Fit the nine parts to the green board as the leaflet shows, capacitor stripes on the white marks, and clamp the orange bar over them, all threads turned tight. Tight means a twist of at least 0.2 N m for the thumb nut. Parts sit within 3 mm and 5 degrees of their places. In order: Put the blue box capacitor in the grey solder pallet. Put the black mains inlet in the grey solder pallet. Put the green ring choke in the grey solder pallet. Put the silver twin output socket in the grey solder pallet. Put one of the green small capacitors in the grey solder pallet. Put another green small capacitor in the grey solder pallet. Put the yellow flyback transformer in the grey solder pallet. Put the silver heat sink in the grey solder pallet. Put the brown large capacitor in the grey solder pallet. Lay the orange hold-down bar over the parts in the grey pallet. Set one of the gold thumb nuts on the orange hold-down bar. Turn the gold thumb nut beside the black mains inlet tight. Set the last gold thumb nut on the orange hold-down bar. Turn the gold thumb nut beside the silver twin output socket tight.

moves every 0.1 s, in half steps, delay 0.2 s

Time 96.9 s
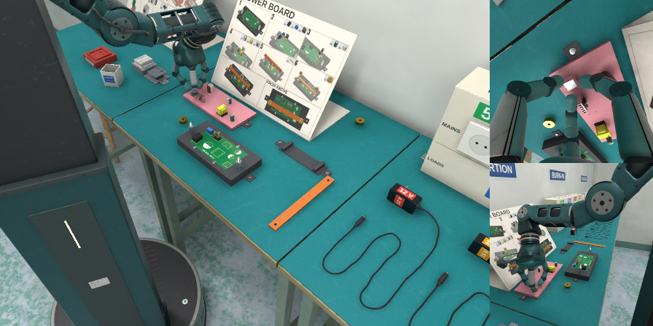C545 R459680511499600500596501471024t500479652i518510653m482510652e426603468

hold
hold
Rt500503500i497498500m502499500
Rt500505500i495497500m503498500
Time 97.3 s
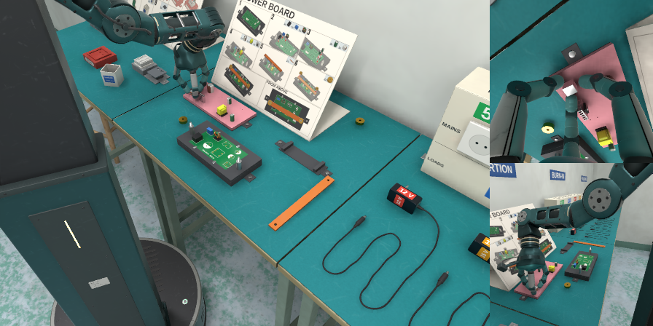C545 R459681511499600500596501471024t500479652i518510653m482510652e427602468

Rt500505500
Rt500505500i495497500m504498500
Rt500505500i495497500m504498500
Rt500499500i495497500m499500500
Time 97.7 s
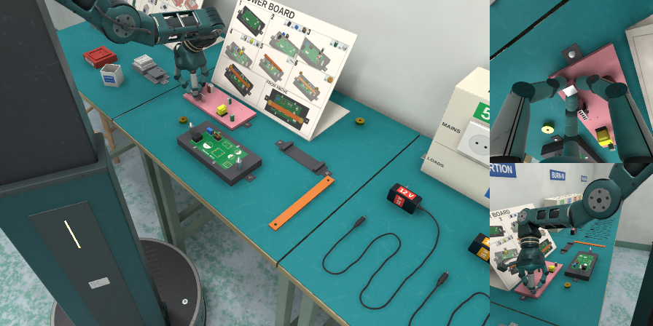C545 R459681511499600500596501471015t500484653i513508653m485509652e427602468

Rt500502499i497498499m502499499
Rt500506497i494496496m507496497
Rt500510496i492495494m511493495
Rt500507497i494496496m508495496
